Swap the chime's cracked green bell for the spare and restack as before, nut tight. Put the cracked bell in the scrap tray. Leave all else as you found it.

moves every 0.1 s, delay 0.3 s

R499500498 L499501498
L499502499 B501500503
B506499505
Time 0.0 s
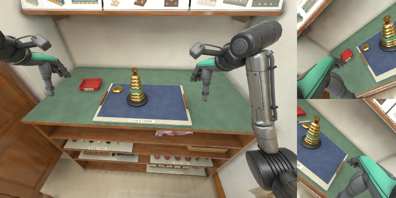C542 R547567337500600500493500600096t515488623i521606624m504606625r487607622l472604602e581584273 L417562340499600501506501400096t515512623i521394624m504394625r487393622l472396602e386567251

B513498508
B521498510
B528497511
B536495510
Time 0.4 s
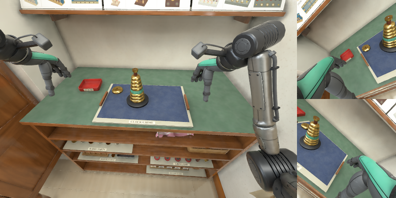C542 R548566337500600500493500600096t515488623i521606624m504606625r487607622l472604602e583584271 L418562339500600501506501400096t515512623i521394624m504394625r487393622l472396602e388566251

B538494511
B539495511
B535496510
B530497509
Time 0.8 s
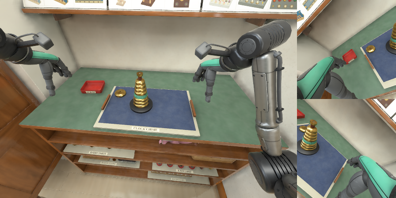C542 R550566336500600500493500600096t515488623i521606624m504606625r487607622l472604602e585584268 L420562338499600501506501400096t515512623i521394624m504394625r487393622l472396602e390566250

B522497507
B515498504
hold
hold
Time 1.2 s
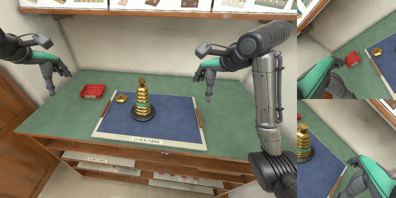C543 R550566335500600499493501600096t515488623i521606624m504606625r487607622l472604602e586584268 L420562338499600500506500400096t515512623i521394624m504394625r487393622l472396602e390566249

hold
hold
hold
hold
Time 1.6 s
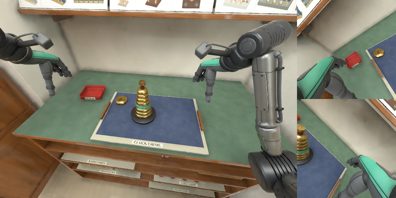C543 R550566335500600500493500600096t515488623i521606624m504606625r487607622l472604602e585584270 L420562338499600500506500400096t515512623i521394624m504394625r487393622l472396602e390566251

hold
R500500498
hold
hold
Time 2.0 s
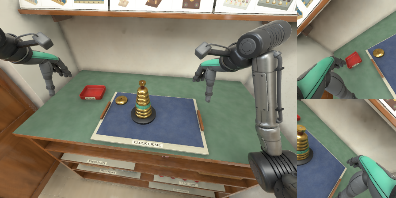C543 R550566335500600500493500600096t515488623i521606624m504606625r487607622l472604602e585584270 L420562338499600500506500400096t515512623i521394624m504394625r487393622l472396602e390566250

L500501498
hold
R500501498 Li501500500r500513502l500503502
Li502500500m501500500r500546492l502524507
Lm502500500r502562468l506556494
Li502500500r503551450l507562465
Lr502523453l505539452
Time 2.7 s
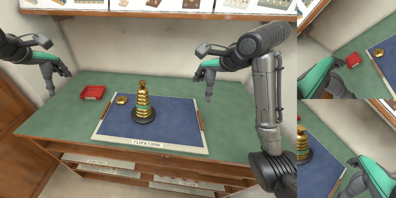C543 R550566335500600500493500600096t515488623i521606624m504606625r487607622l472604602e585584270 L420562338499600500506500400096t515512623i521394624m504394625r488395622l472396602e390566251

Lr501505474l501511465
Ll500498486
Lr500500497l501500496
Ll501500498
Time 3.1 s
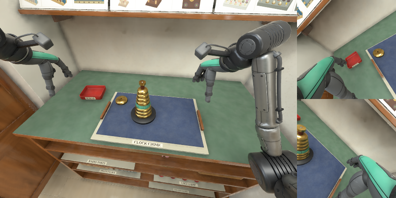C543 R550566335500600500493500600096t515488623i521606624m504606625r487607622l472604602e585584270 L420562338499600500506500400096t515512623i524395624m506394625r490460577l479462575e390566251

Ri501500500r500487501l500497502 Ll500500498
Ri502500500m501500500r500460494l502476507 Ll500500499
Rm502500500r502439468l506444494
Ri502500500m502500500r503448450l507438465
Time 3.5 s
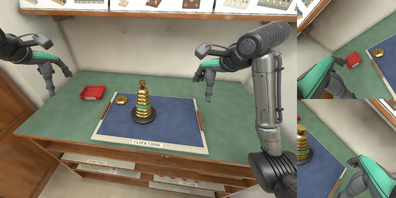C543 R550566335500600500493500600096t515488623i521606624m504606625r487607622l472604602e585584270 L420562338499600500506500400096t515512623i524395624m506394625r490460566l479461561e390566251

Rr502474452l505460454
Rr501494473l502489463
Rl500500487
Rt500501500i500497501m500499500r500500497l500501494
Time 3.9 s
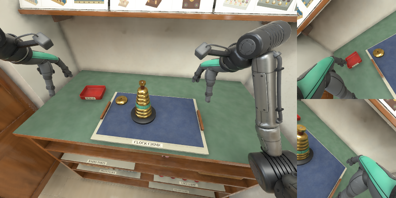C543 R550566335500600500493500600096t515488623i523605624m506606625r490542584l478541586e585584270 L420562338499600500506500400096t515512623i524395624m506394625r490460566l479461560e390566251

R491498500500503500500t500506501i500490501m500493500e499491509
R477494503500507500500t500511501i500485501m500488500e502480517
R462489506500511500500t500515501i500488500m500488500e505465527 L500501498500500500500
R452487508501513500500t500513501i500490500m500488500e504452534
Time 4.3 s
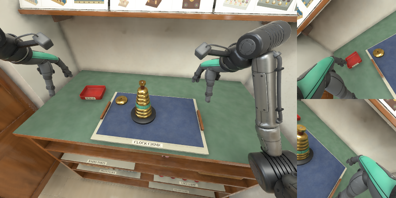C543 R550566335500600500494500600096t515488623i524604625m506606625r490540566l478538561e585584270 L420562338499600500506500400096t515512623i524395624m506394625r490460566l479461560e390566251

R447486509501515500500t500512500i500489500m500488500e498443537
R446486509500516501500t500513500i500488500m500488500e488439536
R447486508500516501500t500511500i500489500m500488500e477439533
R447486508501516501500t500511500i500495500m500489500e467442528
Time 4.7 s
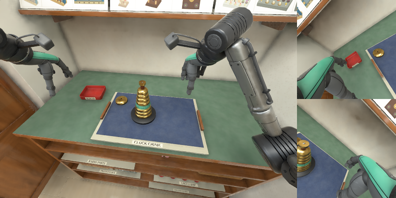C543 R534562338501600500509500600070t515504625i524588626m506591625r490540566l478539560e587573279 L420562338499600500506500400096t515512623i524395624m506394625r490460566l479461560e390566251

R447486508501516501500t500502500i500495500m500495500e457446523
R447485508501516501500t500502500m500496500e449451517
R453487506500514501500i500498500m500499500e451461510
R463489503500511501500t501512498i499494499m500494499r500500499l501500499e456472505
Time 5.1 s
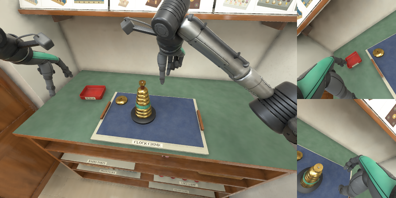C543 R512557343501600500531500595044t515517625i524576626m506576625r490540566l478539560e580549292 L420562338499600500506500400096t515512623i524395624m506394625r490460566l479461560e390566251

R478494501500506501500t500503500i500499500m500499500r501500500l501500500e471485502
R491498498i500501500
R499500498r500500501
R500500497501500500500
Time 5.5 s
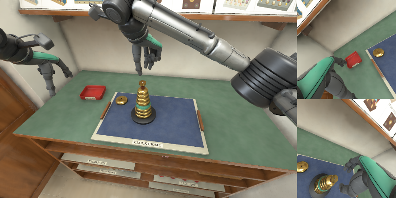C543 R495553346500600500547500588034t515522624i523571625m506572625r490540566l479539559e563532296 L420562338499600500506500400096t515512623i524395624m506394625r490460566l479461560e390566251

hold
R499501497500500500500
R500501498
Rt500502500i500499500m500499500
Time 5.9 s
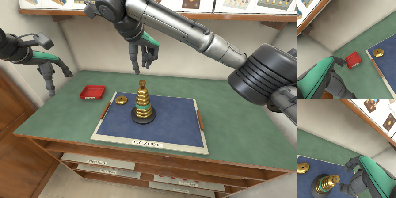C543 R494552346500600500548500588038t515521625i524574625m506573625r490540566l479539560e560530296 L420562338499600500506500400096t515512623i524395624m506394625r490460566l479461560e390566251

R501507499t500505500i500498500
R501516500499500500500t500502500i500499500e500500500
R501523501i500498500m500499500e502498500
R501523501499500500500i500499500e501497500
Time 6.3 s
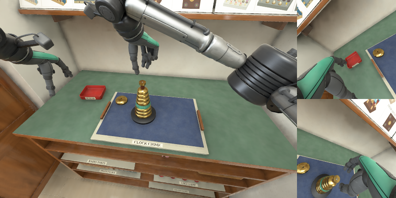C543 R494552346500600500548500588037t515521625i524573625m506573625r490540566l479539560e560530296 L420562338499600500506500400096t515512623i524395624m506394625r490460566l479461560e390566251

R501523500e500498500
R501521500e499497500
R501519499e499500500
R500517498
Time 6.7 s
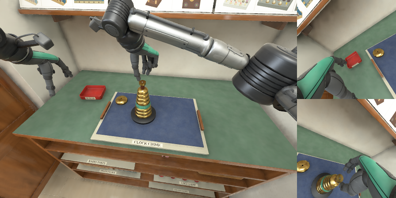C543 R494561346501600499548501588034t515523625i524571625m506572625r490540566l479539560e562529296 L420562338499600500506500400096t515512623i524395624m506394625r490460566l479461560e390566251

R500512498
hold
R500502498
R500501498
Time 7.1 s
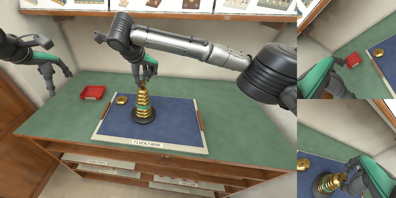C543 R495568347501600498548501588034t515523625i524571625m506572625r490540566l479539560e564529296 L420562338499600500506500400096t515512623i524395624m506394625r490460566l479461560e390566251

hold
hold
hold
R500501497
R500501496
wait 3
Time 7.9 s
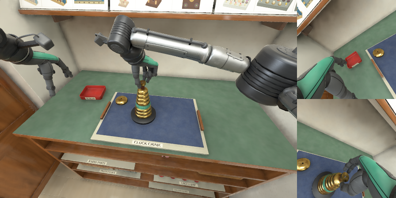C543 R495569347501600498548501588034t515523625i524571625m506572625r490540566l479539560e564530296 L420562338499600500506500400096t515512623i524395624m506394625r490460566l479461560e390566251

R500500499
R500499499t500504500i500497500m500497500
Rt500509500i500491500m500492500
Rt500506500i500494500m500494500
Rt501511497i499495498m500495498r500500499l500500499
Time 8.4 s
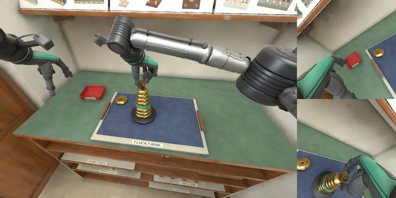C543 R495569347501600498548501588034t515523625i524571625m506572625r490540566l479539560e564530296 L420562338499600500506500400096t515512623i524395624m506394625r490460566l479461560e390566251

Rt502524491i498490496m500491496r500500497l500500498
Rt504537483i498483493m500485492l501500497
Rt504537482i498481493m500485493r500500497
R501500499500500500500t504537482i498480493m499484493r500500497l501501497
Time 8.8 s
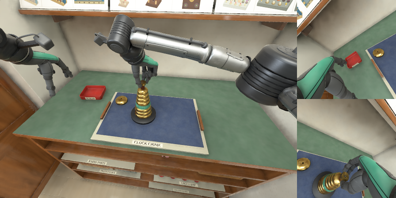C543 R495569347501600498548501588022t515528625i523566625m506565625r490540566l479539559e564530296 L420562338499600500506500400096t515512623i524395624m506394625r490460566l479461560e390566251

Rt504536483r500500497
Rr500500497l500500498
Rr500500497l500500498
hold
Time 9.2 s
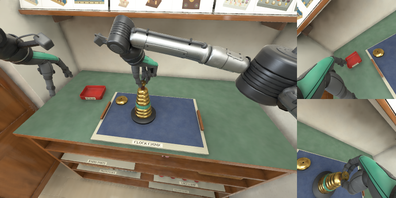C543 R494569346501600498548501588018t515531624i525565624m506564624r490540562l479539556e564530296 L420562338499600500506500400096t515512623i524395624m506394625r490460566l479461560e390566251

R502500499500498500500r500501497l500501498
R502500499500493500500
R502500499500489500500
R501500499500488500500r500501499l500501499
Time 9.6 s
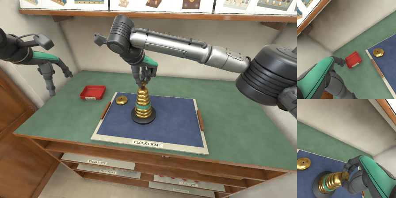C543 R494569346501600498548501588017t515531624i525564624m505564624r490540559l479540553e564530296 L420562338499600500506500400096t515512623i524395624m506394625r490460566l479461560e390566251

R501500499500488500500
R501500499500488501500
R501500500500488501500m501486494r499501499l500501499
R500500499500487500500
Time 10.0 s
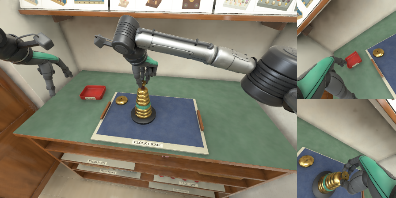C543 R494569346501600498535501594017t517531624i525564624m504563624r490541557l478541552e567530296 L420562338499600500506500400096t515512623i524395624m506394625r490460566l479461560e390566251

R500500499500487500500
R499500499500487500500t497536482m501488494r500501499
R499500499500490501500
hold
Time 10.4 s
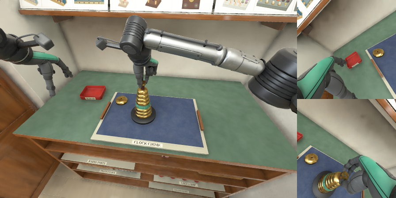C543 R495569346501600498519502598017t521531624i525564625m505561623r490542556l478542551e571531295 L420562338499600500506500400096t515512623i524395624m506394625r490460566l479461560e390566251

R498500499500497500500t494536483i496481493m501488495
hold
Rt493536482
hold
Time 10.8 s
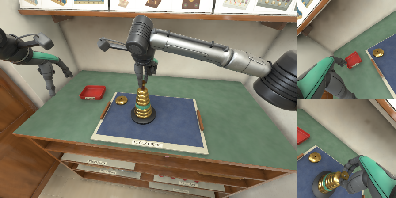C543 R495569346501600498509502600017t522531624i525564625m505562624r490543556l478542551e574531294 L420562338499600500506500400096t515512623i524395624m506394625r490460566l479461560e390566251

R500500499500496501500
R500500499500492501500t493536482
R500500499500489500500
R500500498500489500500
Rt492536482
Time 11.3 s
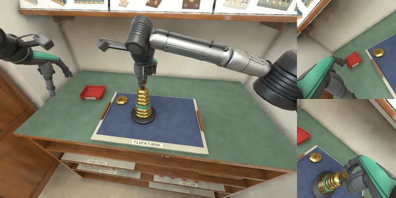C543 R495569347501600498507502600017t521531624i524564625m506563624r490543556l478542551e575531294 L420562338499600500506500400096t515512623i524395624m506394625r490460566l479461560e390566251

hold
Rt491536482i497482493
hold
hold
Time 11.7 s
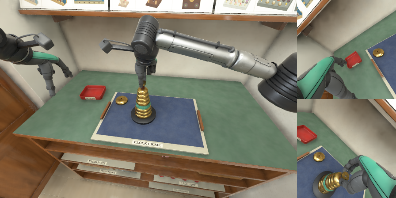C543 R494569346501600498495502600017t521531624i524564625m506563624r490543556l478542551e577532294 L420562338499600500506500400096t515512623i524395624m506394625r490460566l479461560e390566251

R501500499500497500500t490536482m500486493
R501500499500493500500
R501500499500490500500
R502500499500489500500t490536482
R502500499500491500500i498483494
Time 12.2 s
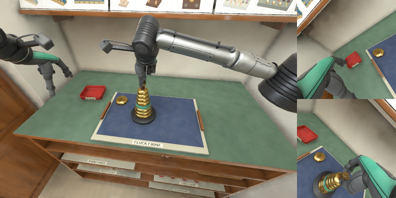C543 R494569346501600498493502600018t520531624i523564625m507564624r490543556l478542551e577532294 L420562338499600500506500400096t515512623i524395624m506394625r490460566l479461560e390566251

Rt496535483i498485494m498482492
Rt505533485i498488496m497480492
Rt510532486i498491496m497479491
Rt513533486
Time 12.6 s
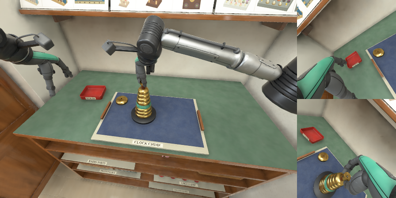C543 R494569346501600499481502598016t504533622i524560624m509568625r490543556l478542551e580533293 L420562338499600500506500400096t515512623i524395624m506394625r490460566l479461560e390566251

R504501501499499500500t513531487i498492497m497482493
R503500500499492500500t512528489i498494498m497483494
R502500500500484500500t511527490
R502501500500471500500t509525491i499494498m498484494
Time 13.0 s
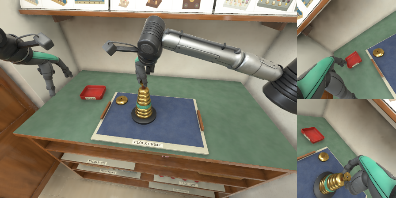C543 R494569346501600499480502598016t504532622i524559623m509567625r490543556l478542551e580533293 L420562338499600500506500400096t515512623i524395624m506394625r490460566l479461560e390566251

R502501500499460501500t507525491m498486495
R501501499499454501500t505525491m499487495
R500501499500453501500t501519494i499494498m500491496
R499501499500453501500t499506498i499498499m500497499
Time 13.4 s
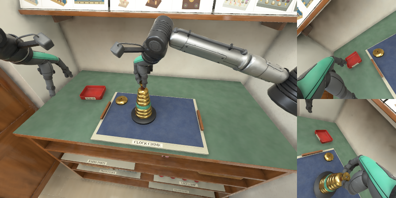C543 R494569346501600498453502588018t512530624i523562624m506566625r490543556l478542551e583535292 L420562338499600500506500400096t515512623i524395624m506394625r490460566l479461560e390566251

R499501498500456501500t499500500i499500500m500501500
R499501498500471502500t499500499i500501500m500502500
R499501498500487501500t499500499i500502500m500503500
Rt499500499i500503500m500503500
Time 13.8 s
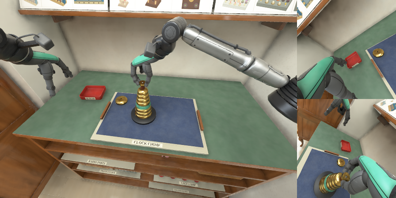C543 R494569346502600498409502542020t514528624i523562624m506565624r490543556l478542551e586539291 L420562338499600500506500400096t515512623i524395624m506394625r490460566l479461560e390566251

Rt499496500i500506501m500505501r500499501l500499501
Rm500503501r500499502
R501501500t500496501m500501501r500499505l501498505
R502500501500498500500t501499500i500502500r500499504l501499503
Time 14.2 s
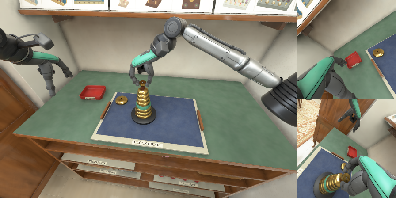C543 R494569346501600499403501525026t514525624i523565624m506568625r490543556l478542551e583541291 L420562338499600500506500400096t515512623i524395624m506394625r490460566l479461560e390566251

R502500502500510500500t501501500r500499507l501498506
R501500500500532500500
R501500499500550500500t501501500r500499505l500499504
R500499498501556500500r500500502
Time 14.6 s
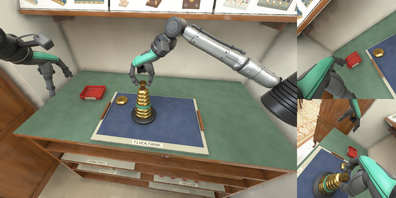C543 R494569346501600499403501524033t514522624i523569625m506570626r490541560l478540555e583541291 L420562338499600500506500400096t515512623i524395624m506394625r490460566l479461560e390566251

R499499498501558499500e484486507
R498500498501559499500r500500501
R499500498501560499500t500504500i500497500m500495499
R499500498501560499500t500505500i500496500e450491514
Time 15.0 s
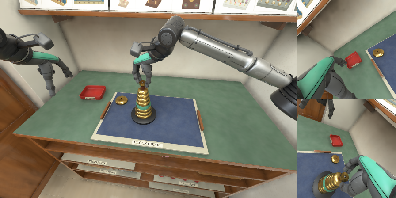C543 R495569347500600498439502579032t515523624i523570625m506570626r490540565l478539559e586538290 L420562338499600500506500400096t515512623i524395624m506394625r490460566l479461560e390566251

R499500498500561499500m500495500
R499500497500561499500t501499500i500496500m500496500e439485508
R499500497500543498500i500496500e453471502
R500499498500501498500t501504499i500499500m500499499e493471497
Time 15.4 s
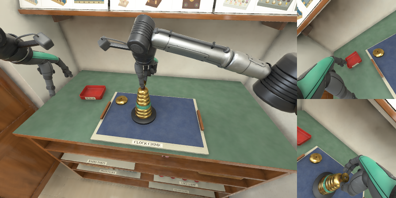C543 R495569347500600498517502599027t514524625i523567625m506566625r490540566l478539559e575533294 L420562338499600500506500400096t515512623i524395624m506394625r490460566l479461560e390566251

R501500498500462500500t501513497i500498499m500495497r500500498l501500499e529487495
R502500497499443501500t502519495i499495498m500492496r500500497l501500497e547509494
R503500497499440500500t501518495m500492497
R502500499500440500500t498516495i499495498m499491497r500500497
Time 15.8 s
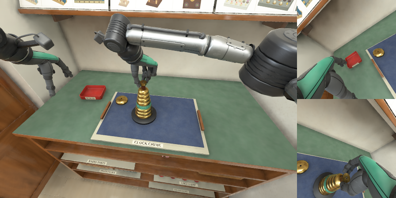C543 R495569347501600498548501588024t515526624i523564625m506565625r490540566l478539559e563523295 L420562338499600500506500400096t515512623i524395624m506394625r490460566l479461560e390566251

R502500500500440501500t496515496r500500497l501501498
R503501500500441501500i500495499l501501498e520520494
R503501500500442501500t497510497i500497499m500495498l500500499
R503501501500444501500t499503499i500499500m501499500r500500501l500499501
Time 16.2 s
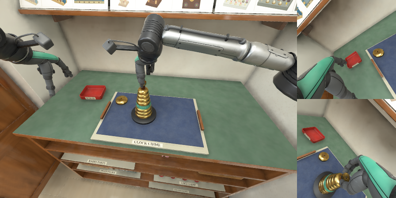C543 R494569346501600498469502595018t519529624i523562624m506564624r490540563l479539556e581526292 L420562338499600500506500400096t515512623i524395624m506394625r490460566l479461560e390566251

R502501501500451502500t500499500i499501500m501501500r500500502
R502501501500487502500t499499500i499501500m500502500
R501501501500526501500t498498500i500502500m500503500e498493501
R501500499500549500500t498499500i500502500m500503500
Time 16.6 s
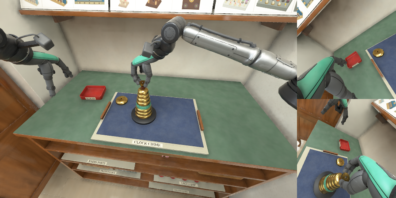C543 R494569347502600498411502545019t521528624i523562624m506564625r490540562l479539555e587533290 L420562338499600500506500400096t515512623i524395624m506394625r490460566l479461560e390566251

R500499498501554500500t498499500i500502500
R499500498501556500500 L499500498
R498500498500559499500
R498501498500560499500t501501499e454489514
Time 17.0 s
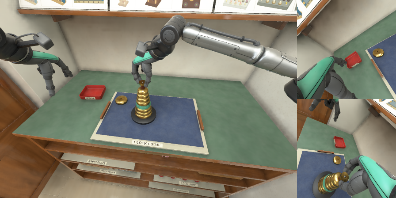C543 R495568347501600498431502572026t519525624i523566625m506567625r490540563l479539556e588531289 L420562338499600500506500400096t515512623i524395624m506394625r490460566l479461560e390566251

R498500498500561499500t497501500i501503501m500501501r500500502l500500502
R499500498500561499500i501498501m500496501r500500503l500500504e440494511
R499501497500561499500t497500501e436495507
R499501496500546499500t499500500i500495500m500495500e447494503
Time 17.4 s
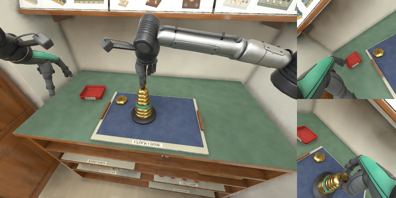C543 R495569347500600498504502600027t518524624i523566624m506567625r490540563l479539556e579525292 L420562338499600500506500400096t515512623i524395624m506394625r490460566l479461560e390566251

R499501496500523499500t500505499i500499499m500498499e468498501
Rt501513498i499496499m500495498r500501498l500501498e486500500
R501501496499501500500t501519495i499494498m499491496r500500497l501500497
Rt501518495i499493498m499490496
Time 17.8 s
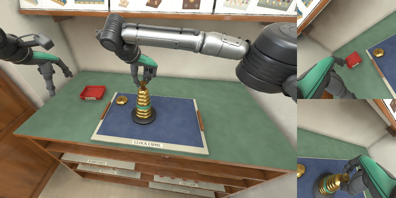C543 R494568347500600499569500573025t515524625i524564625m506565626r490540566l479539560e559521295 L420562338499600500506500400096t515512623i524395624m506394625r490460566l479461560e390566251

Rt500518495i499493498m499488496r500500497l501500497
R500501497500494500500t500517495r500500497
R501501498499474500500l500500497
R501501498499454500500m500488495r499500497l500500498
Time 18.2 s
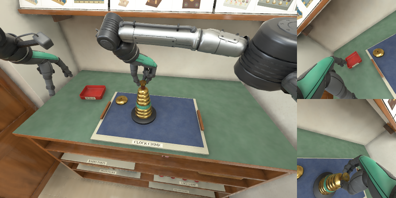C543 R494568347500600499570501571019t516529624i523562624m506565626r491540563l479539557e557519294 L420562338499600500506500400096t515512623i524395624m506394625r490460566l479461560e390566251

R502501498500442500500e548507495
R502501498500440501500t498517494r500501497l500501498
R502501499500439501500
R502501499499440501500t496517494m500490496r500501498l500501498e534520492
